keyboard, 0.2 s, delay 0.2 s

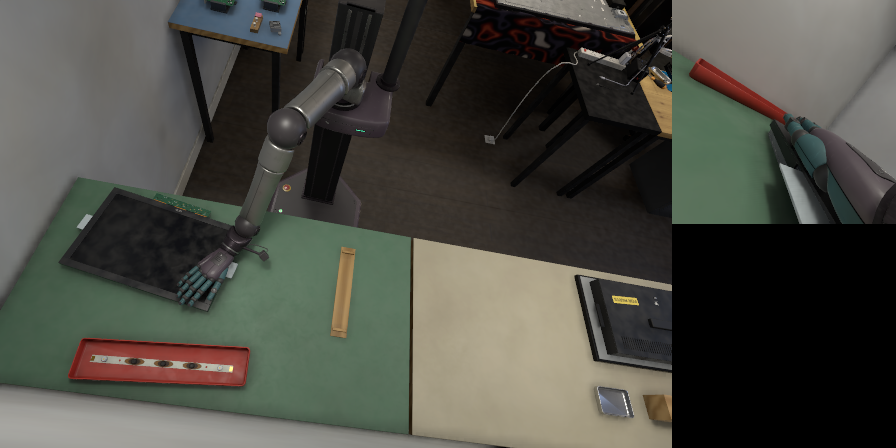R -217 1091 307, -29 83 -48, -48 -56 -68, 30, tips 55 104 74, 27 143 97, 5 153 102, -17 145 97, -40 123 85. Base. Camera 1922, 15 87 46, 99 -16 0

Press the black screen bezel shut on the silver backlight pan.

> x1
